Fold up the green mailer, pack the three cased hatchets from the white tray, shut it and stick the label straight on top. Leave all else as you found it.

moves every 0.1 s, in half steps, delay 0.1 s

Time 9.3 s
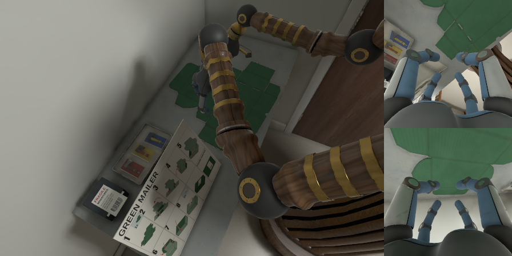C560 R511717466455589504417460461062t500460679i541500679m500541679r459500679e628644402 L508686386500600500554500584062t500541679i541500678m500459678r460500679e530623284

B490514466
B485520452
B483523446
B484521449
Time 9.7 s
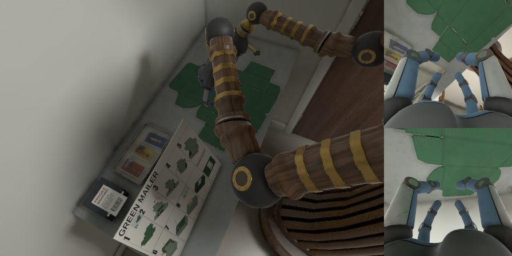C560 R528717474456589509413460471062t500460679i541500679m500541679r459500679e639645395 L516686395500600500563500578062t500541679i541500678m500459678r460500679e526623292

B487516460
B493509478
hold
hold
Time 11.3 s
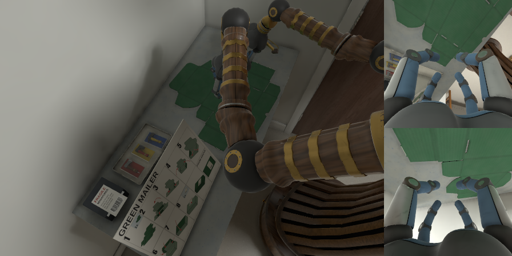C560 R544717478456589513411460479062t500460679i541500679m500541679r459500679e645644391 L524686401500600500571500571062t500541679i541500678m500459678r460500679e524623296

L503488523506508500500e509506517
L504486530508510500500e509506520
L503482534510512501500e510504521
L504480538511516500500e513506524
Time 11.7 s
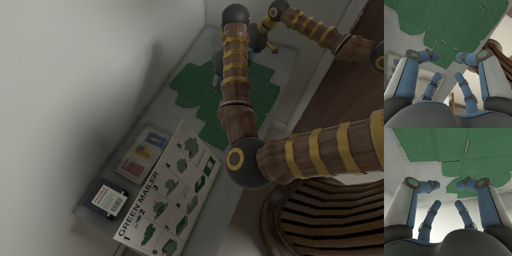C560 R544717478457589513411460479062t500460679i541500679m500541679r459500679e645645391 L524683406501600504575496566062t500541679i541500678m500459678r460500679e526624299

L506478542513518501500e514508525
L504476547514518503500e517508525
L505472549516520501500e520508528
L505472549517522503500e523510528
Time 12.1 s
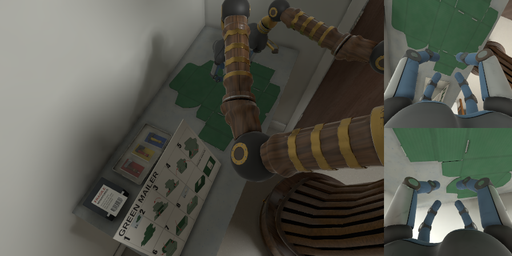C560 R544717478457589513411460479062t500460679i541500679m500541679r459500679e645644391 L525679416501599513583492555062t500541679i541500678m500459678r460500679e529626304

L505472549518524504500e524514527
L505472552518526504500e527514530
L503472551517526506500e528514531
L500474548518526507500e531514528
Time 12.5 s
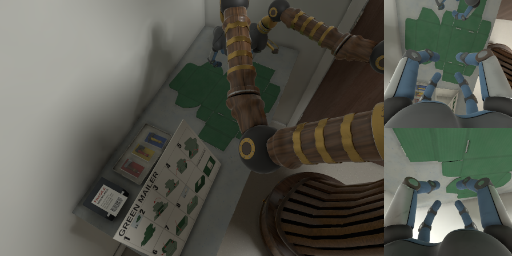C560 R544717478457589513411460479062t500460679i541500679m500541679r459500679e645644391 L525672428503597525592487538062t500541679i541500678m500459678r460500679e535629309

L499476547520526508500e534516525
L499480541518526510500e537516525
L497484537518526513500e538516524
L496490533518528513500e541516521
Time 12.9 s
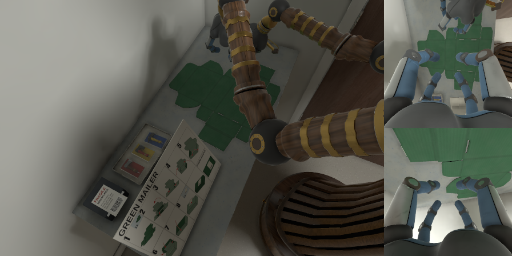C560 R544717478457589513411460479062t500460679i541500679m500541679r459500679e645644391 L524667440504592538599490514062t500541679i541500678m500459678r460500679e544633316

L492496528517526514500e543518520
L490502521514526514500e541518518
L490508516513526515500e543518514
L487514510513526518500e542516511
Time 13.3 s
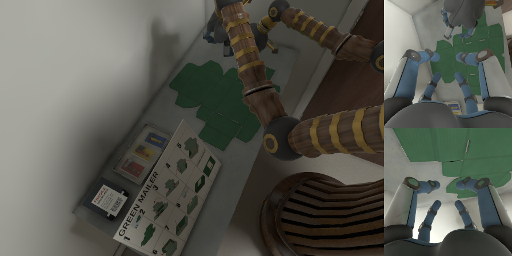C560 R544717478456589513411460479062t500460679i541500679m500541679r459500679e645645391 L522667446505588546600497494062t500541679i541500678m500459678r460500679e551636319

L486522503511524520500e545516508
L484528499509524520500e544516507
L484530493507524521500e541516507
L483534489504522524500e541516504
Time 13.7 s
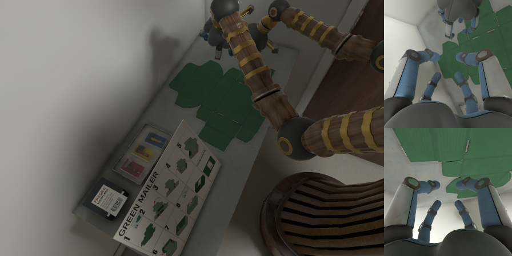C560 R544717478456589513411460479062t500460679i541500679m500541679r459500679e645644391 L519671448503585553596512475062t500541679i541500678m500459678r460500679e561640320

L483536486503522525500e540514503
L483538480502522527500e538512501
L481540476499522527500e537510500
L481540473496522527500e534508500
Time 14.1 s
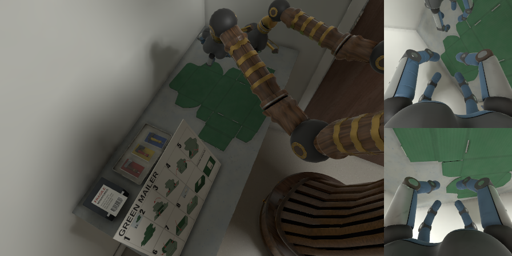C560 R544717478456589513411460479062t500460679i541500679m500541679r459500679e645645391 L514680445497584555586529459062t500541679i541500678m500459678r460500679e571644320

L483542469494520525500e531510497
L481542465494520525500e530510496
L481544462492520526500e528508494
L481544459490518524500e525506494
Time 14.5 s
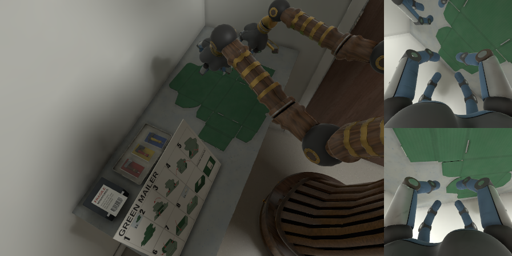C560 R544717478456589513411460479062t500460679i541500679m500541679r459500679e645645391 L509689438490584553571543444062t500541679i541500678m500459678r460500679e579647318

L481544456489518523500e523506491
L483542455489518523500e521506490
L483540452487518521500e520506491
L484540451486518520500e517506491
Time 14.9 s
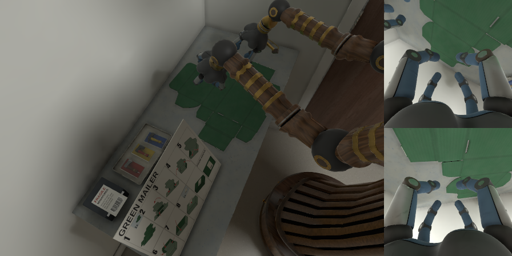C560 R544717478456589513411460479062t500460679i541500679m500541679r459500679e645644391 L505699429483586548553549431062t500541679i541500678m500459678r460500679e584649315

L484536453487516518500e514504491
L484534456487514516500e513504493
L486530458487514516500e511504494
L487526459489514514500e508504494
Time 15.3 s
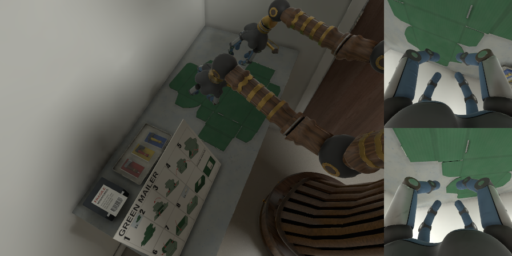C560 R544717478456589513411460479062t500460679i541500679m500541679r459500679e645644391 L500709417476588541535548419062t500541679i541500678m500459678r460500679e589651311

L487524462489512511500e507502496
L490522465490510510500e506500497
L491516469492508509500e506500497
L491512475493508507500e503500500
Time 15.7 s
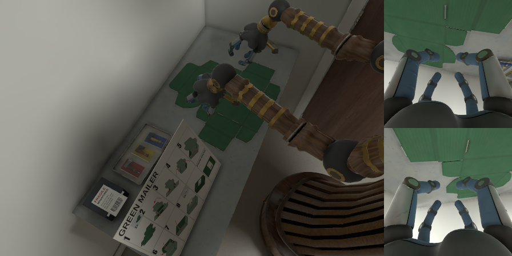C560 R544717478456589513411460479062t500460679i541500679m500541679r459500679e645644391 L497714410473589537524544413062t500541679i541500678m500459678r460500679e590651309

L494508480494506506500
L497506486496504504500
L499504490497502503500
hold
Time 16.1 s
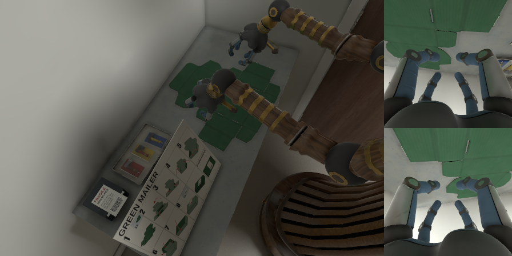C560 R544717478456589513411460479062t500460679i541500679m500541679r459500679e645644391 L496716406471589535518541411062t500541679i541500678m500459678r460500679e591652308

hold
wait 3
L503496500
hold
hold
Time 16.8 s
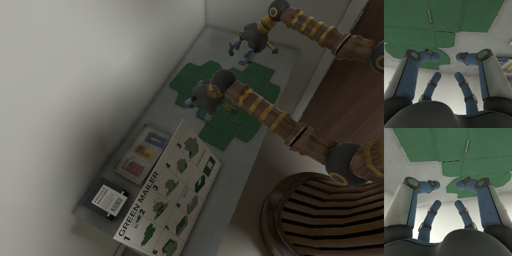C560 R544717478456589513411460479062t500460679i541500679m500541679r459500679e645644391 L496717405470589534518541410062t500541679i541500678m500459678r460500679e591652307

R501504499 L501506499
R494528503 L497536503
R484554507500498500500 L490568507499498501500
R482564510 L489580509
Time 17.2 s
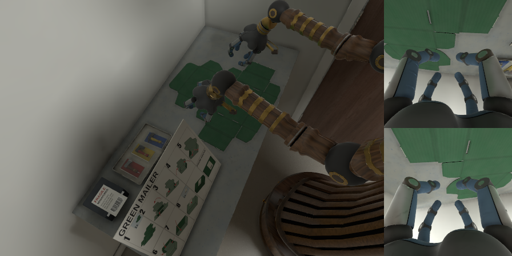C560 R543720479456589513411460479062t500460679i541500679m500541679r459500679e644644392 L495720406470589534518540410062t500541679i541500678m500459678r460500679e591651308

R486562509 L492574509501498501500
R492552503 L497556503
R496540499 L506536497
R504528493 L518516493
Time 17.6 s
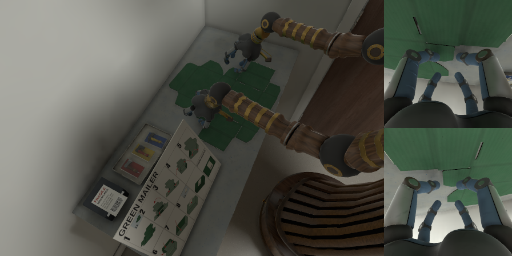C560 R539733481456589513411460479062t500460679i541500679m500541679r459500679e638640397 L493736408470589534519540410062t500541679i541500678m500459678r460500679e589650313

R508518489 L531510491
R514514483 L538506484500498500500t500507503
R520510477499498501500t500495502 L545506477500496500500t500508503
R531506472t500492503 L549506470501496499500t500510504
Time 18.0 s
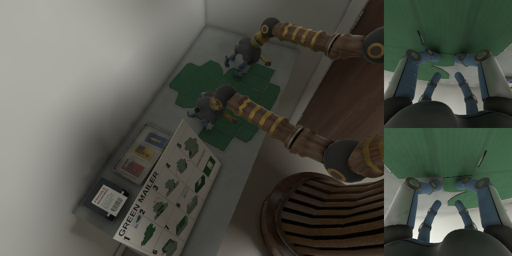C560 R541737479456589513411460478056t500465677i541500679m500541679r459500679e639640397 L498738406469589534519540410056t500535677i541500678m500459678r460500679e591651309

R541506470500496500500t500490503 L551506469501496499500t500511504
R545506471499494499500t500489504 L551506469501496499500t500512504
R547506470t500488504 L552506467501496499500t500513504
R547506470499496501500t500488504 L552508467500496497500t500514504
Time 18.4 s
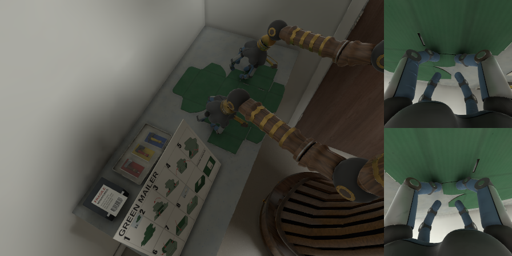C560 R547737474456589512412460475057t500465677i541500678m500541679r459500679e647645392 L508737400467589533521541411057t500536677i541500678m500459678r460500679e595654297

R545508471499494501500t500487504 L551508469499496499500t500514504
R547508473t500487504 L551508469500496500500t500515504
R548508471497496500500t500486505 L551510469501496499500
R549510473497494500500t500486505 L552510467500494497500t500515505
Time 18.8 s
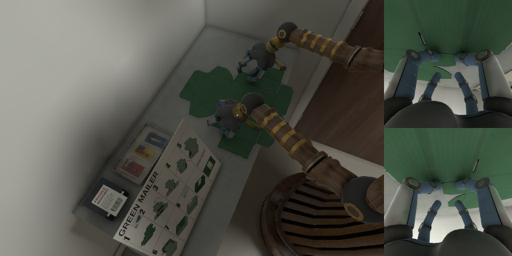C560 R556737469455589511413460473059t500463677i541500678m500541679r459500679e657649386 L519737394466589532524541412059t500537677i541500678m500459678r460500679e597655285

R548510471497494500500t500485505 L552510467t500516505e497498449
R549510470497496500500 L549510467501496499500t500517505
R547510473497496500500t500484505 L545510469501496499500t500517505
R531512480t500484505 L531510477t500518505
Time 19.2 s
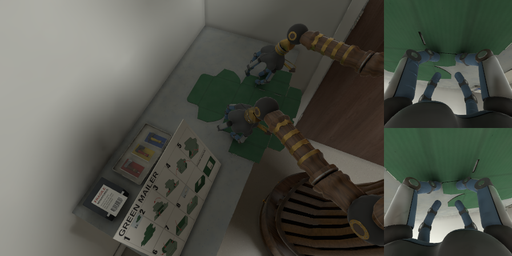C560 R566737463455589509414460469060t500462678i541500678m500541679r459500679e668653381 L530737387466589531527541413059t500538678i541500678m500459678r460500679e597654272

hold
R507512496t500483504 Lt500518505
Lt500519505
R508512494 L504512496
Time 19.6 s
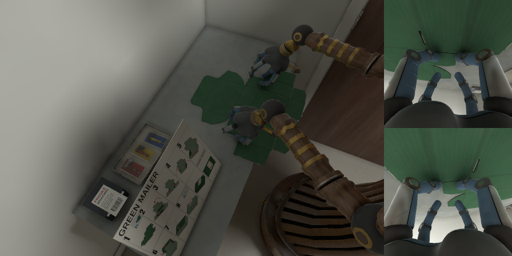C560 R568737461455589508414460468060t500461678i541500678m500541679r459500679e669653380 L532737386466589530528540413060t500539678i541500678m500459678r460500679e597654271

R516512493t500482505 Lt500519505
R521506490 L506508494t500523505i503500501m500497501r496500500
R511480494t500482505 L503486497t500530504i509500501m500491501r491500500
R501454496500500503500 L501464499499500499500t500537502i514500500m500486500r486500500
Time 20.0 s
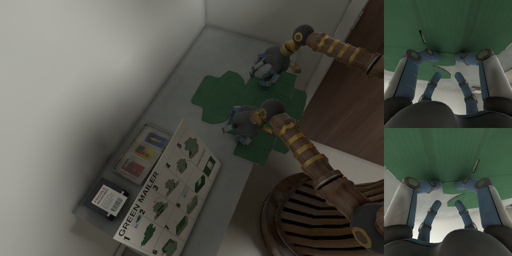C560 R570736461455589508414460468062t500460678i541500678m500541679r459500679e671653380 L533737386466589530528540413062t500540678i541500679m500459679r459500679e597654271

R521452473506502506500t500492502 L510464507493500493500t500536498i517500500m500483500r483500500
R553468443510502510500t500510497 L523474520490500487500t500522496i518500500m500482500r482500500
R575486427513500515500t500514496 L534486525487500485500t500500499i514500500m500486500r486500500
R577492425513500515500t500513496 L540496528483502483500t500487501
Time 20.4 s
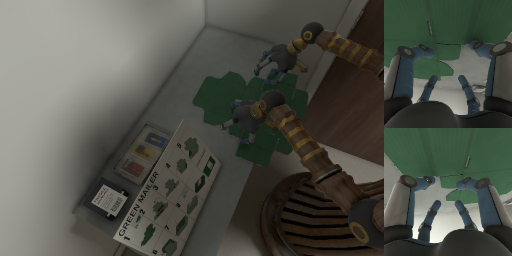C560 R575728455453587512415458468075t500446682i541500678m500541679r459500679e683655374 L535731388471592526530534411122t500583679i559500679m500441679r441500679e597655274

R580498425514502514500 L543504531482502482500t500485501
R579500423514502514500 L543508534482502479500
R582500420514500517500t500501500 L543510534480502477500
R584498418514500517500 L540514531480500480500
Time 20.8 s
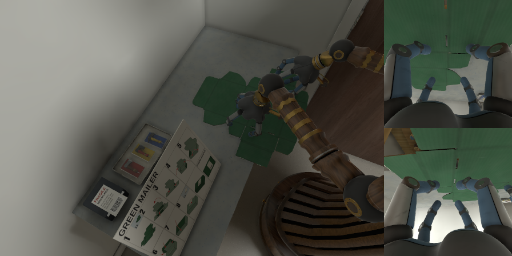C560 R592727439444580522419453464063t500459678i541500678m500541679r459500679e712652361 L545731394484598514532518407117t500569679i567500679m500433679r433500679e598655290

R586500413514500517500 L537516528483500483500
R582506412514500517500 L528520520489502486500
R573518415514502517500 L517526511493502490500
R552538425513502515500 L507530501
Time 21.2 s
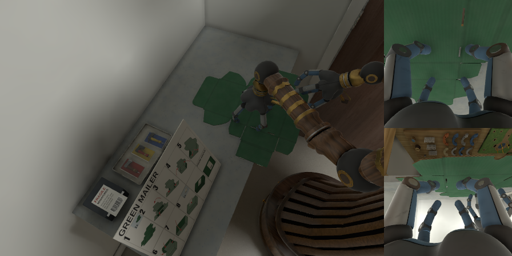C560 R609727422435570530425448459062t500459679i541500678m500541679r459500679e737641348 L553735400498600502532502405116t500568679i567500679m500433679r433500679e597653305

R532556433509500514500 L501530499
R521566439507498516500 L499530499
R510560453507500513500 L500530497
R476534487503500506500 Lt500499500
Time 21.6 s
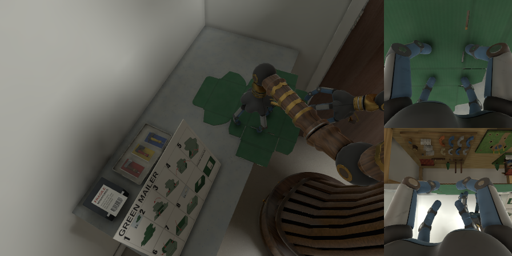C560 R618738407428560535431443455062t500459679i541500678m500541679r459500679e743636343 L554740401500600500532500405116t500569679i567502678m500434679r433502678e597652308

R448506519 L499530496i501497501m500498501r500497501
R445484527
R459468521 Lt500498500r500496501
R473452513 L500530494i501496502m501497501
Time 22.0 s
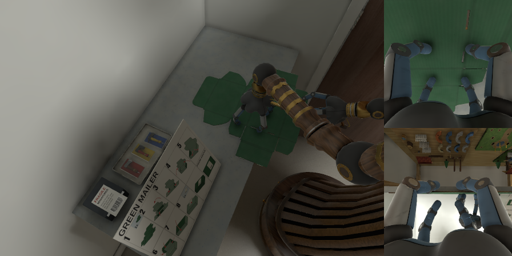C560 R610741408426557536433442454062t500459679i541500679m500541679r459500679e737640344 L554740401500600500532500405116t500569679i567502678m500434678r432502678e597652309

R477440511 Lt500497500i501495502r499495501
R470438516 Lm501496501
R459444521499500499500 Li502495502r500495501
R449456526497500494500t500504499i497503499
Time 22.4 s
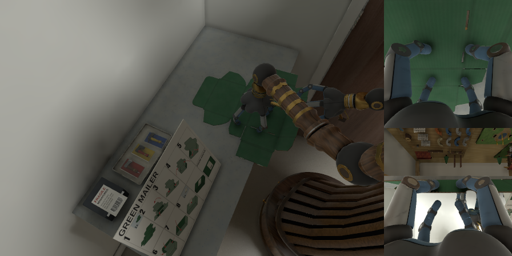C560 R605730411427558536432442455065t500457679i543498679m500541679r459500679e736640341 L554740401500600500532501405116t500568679i567501678m499433679r432501678e597652309

R441470529497500492500i495504499m500498500r502500500 Lr500495501
R437486530496500490500t500506498i490504497m500493498r507500498 Lr500495502
R435498531494500489500t500505498i488504496m500492497r508500497e432532517 Li503496502r500494502
R439512530493500487500t500499501i496504500m500502501r498500501e431530522 Lm502497501
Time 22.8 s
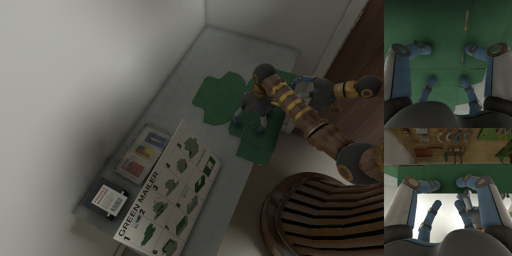C560 R594724416430563534429445456059t500461678i544496679m500539678r461500678e727644342 L554740401500600501533501406116t500568679i567500678m499432679r432501678e597652309

R452512526491500483500t500493501i504504501m500509502r491500502
R482486518487500473500t500487501i514504502m500515502r485500502
R506458511481502465500t500485500i520505500m500517500r483500500 Li503496503
R514456508479502459500t500488500i521504500m500513500r487500500 Lr499494502
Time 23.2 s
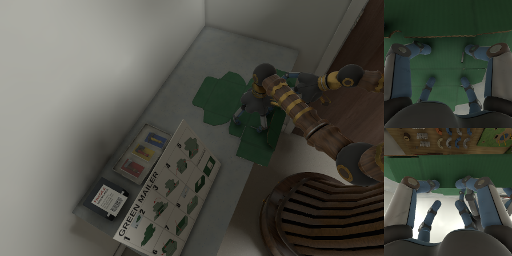C560 R586722421442577528420455460074t500453679i546499679m500546679r454500679e712650348 L554740401500600501533501406116t500568679i567500678m500432679r432501678e597652308

R511468508477500455500i516503499 Lm502497501
R496494516477500452500i510502499 Lt500499501
R477522523476500451500i504500500 Lt500501500i504495502
R469550528476500453500i500499501m500501500r499500500 Lr499493502
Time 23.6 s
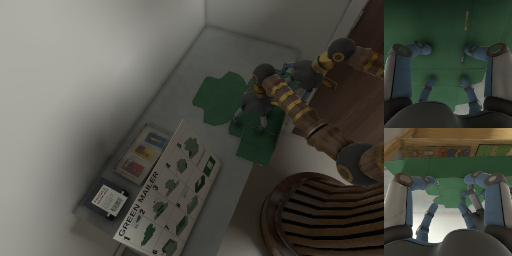C560 R588718423471595514409477466093t500444679i565503678m500556679r444500679e693655362 L554740401500600501533501406116t500566679i567500679m500431679r432501679e597652308

R470570527479500456500t500501500i500496501m500497499r503500499 Lm501499500
R482588518484500468500t500503500i493496500m500491498r509500498 Li504495502
R487584513491500483500i492498499 Li504495502m500499500
R496572504497500494500t500498501i493499501m500504501r496500501 L501530496
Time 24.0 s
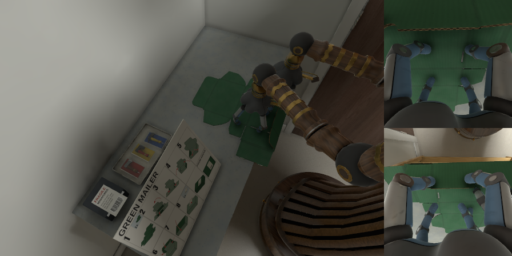C560 R584731427497600501405498468088t500446678i564501678m500553678r447500678e676654374 L554740401500600501533501406116t500568679i568501679m501431679r433501679e597652308

R496572504t500496502i493501501 L501524499t500502500i506495502m500498500r496492502
R494570506t500496503i492503502 L497498500t500507500i514497501m499494500r490494501
R490558510i490505501 L494464503500498500500i516499501r490496501
Ri487508501 L482450502508490497500i508502499m499495500r489498500
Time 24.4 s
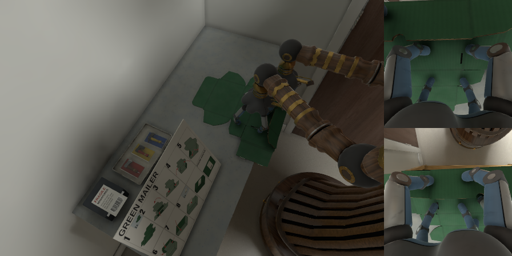C560 R585738426507600500405507470097t500439678i564491678m500556678r444500679e670653379 L555738400499600501533501405121t500570679i571496680m501429679r431496680e597652308

R497504506500500500500t500507502i486511501 L499520507499502499500i498504499r498503499 B500500500
Rt500509501i484514500m499504502 L507546504i495504499r502505499
Ri487511499 Lm500500499r504505499
Rt500501499i497506499
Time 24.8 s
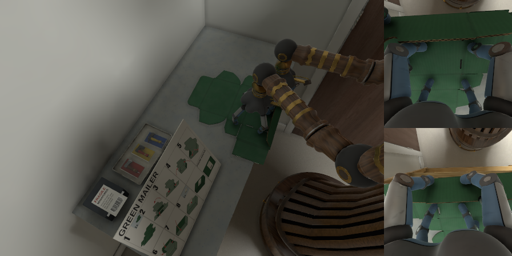C560 R584738427511599499405510471095t500443680i554498680m500557679r443500679e668653380 L554739401500600500533500405130t500574679i577499679m500425679r423497680e597652308

R508498491501498504500t500499499i500505499
Ri502502499
Ri505498500
Ri504497500m500499500 Lm500500501
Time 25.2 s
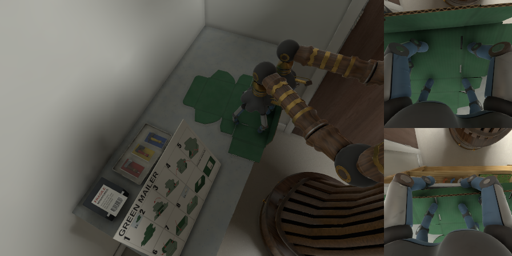C560 R585738427508600499405507470095t500443679i552504678m500557679r443500679e670653378 L554738401500600500532500405130t500574679i575500679m500425678r425499679e597652307

Ri504497500
hold
R513502490503498508500i501499500 L501484499503498500500
R535504476506496523500 L503454497506496500500
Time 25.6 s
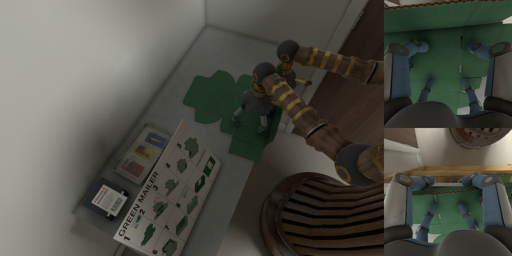C560 R584738427507600499405506470094t500443679i557500678m500557679r443500679e673654377 L554738401500600500533500406130t500574679i575500679m500425679r425499679e597652306

R554506466509496525500 L494442494511490497500
R556504466507498518500 L476452490521482496500
R549504470504500510500 L459468488528474494500
R541504476503500506500 L449476486531468491500
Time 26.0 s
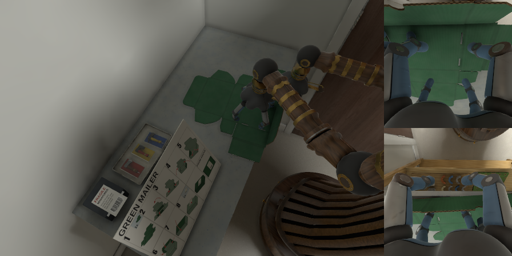C560 R593739421492600503406494467094t500443679i557500678m500557679r443500679e688655366 L552728401501600510540508409130t500574679i575500679m500425679r425499679e597653300

R537504480503500503500 L446476486535466490500
R537506480503500503500 L446476486537466491500
R541504479501500504500r501499500 L449478486537466491500
R542504480501500504500 L453484488538466487500
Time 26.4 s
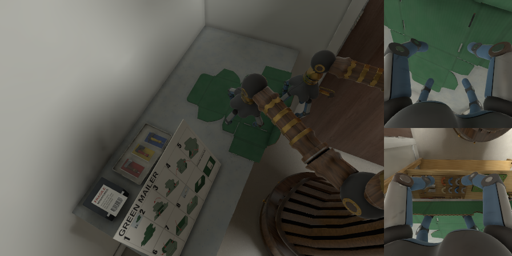C560 R602740416488599506406491467094t500443679i557500678m499557679r443501679e700654357 L539722399501593538565528429130t500574679i575500679m500425679r425499679e597655284

R530488487501500504500m501500500 L455492489538468484500
R503452503 L459502493535472484500
R486424514 L463510495532474481500
R483414517499500496500 L465516496535474479500
